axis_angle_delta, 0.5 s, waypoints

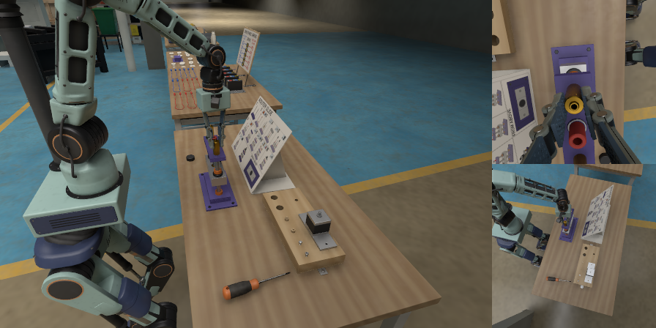R 404 110 258, 0 0 -100, -98 -18 0, 22. Base. Camera 278 -740 699, 22 82 -53, 96 -26 0

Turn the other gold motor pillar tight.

position: 0.0 0.1 0.0; rotation: 0.00 0.00 -1.00 22.7; gripper: 1.1
